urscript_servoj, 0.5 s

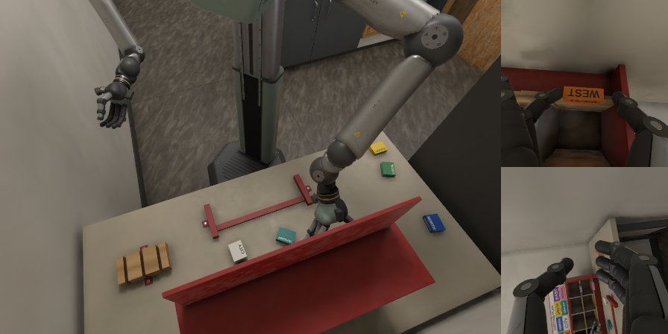R joints 35 64 -109 108 61 -9 -128, 499 -252 176, 93 33 -18, -16 -7 -98, 30, tips 0 -24 144, 23 23 146, 0 23 147, -23 23 147. L joints 57 78 -108 97 -17 -48 54, 448 605 71, 41 51 -76, -78 63 0, 67, tips 0 47 145, 23 -98 133, 0 -37 146, -23 -99 132. Torso joints 933. Base. Camera 764 523 858, -44 -29 -85, -52 85 -2
servoj([0.6127, 1.1128, -1.8995, 1.8931, 1.0682, -0.1588, -2.2359]) # right
rq_move(195) # right
set_thumb([0.000, -0.024, 0.144]) # right
set_index([0.023, 0.023, 0.146]) # right
set_middle([0.000, 0.023, 0.147]) # right
set_ring([-0.023, 0.023, 0.147]) # right
servoj([0.9947, 1.3544, -1.8793, 1.6900, -0.3029, -0.8332, 0.9355]) # left
rq_move(120) # left
set_thumb([0.000, 0.047, 0.145]) # left
set_index([0.023, -0.098, 0.133]) # left
set_middle([0.000, -0.037, 0.146]) # left
set_ring([-0.023, -0.099, 0.132]) # left
set_torso([0.933])
set_base([0.000, 0.000, 0.0000])

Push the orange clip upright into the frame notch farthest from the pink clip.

servoj([0.6123, 1.1134, -1.8999, 1.8938, 1.0692, -0.1581, -2.2367]) # right
rq_move(194) # right
set_thumb([0.000, -0.025, 0.145]) # right
set_middle([0.000, 0.024, 0.147]) # right
set_ring([-0.023, 0.022, 0.146]) # right
servoj([0.9801, 1.3653, -1.8819, 1.7442, -0.2914, -0.8792, 0.9444]) # left
rq_move(103) # left
set_thumb([0.000, 0.046, 0.145]) # left
set_index([0.023, -0.103, 0.129]) # left
set_middle([0.000, -0.045, 0.147]) # left
set_ring([-0.023, -0.103, 0.129]) # left
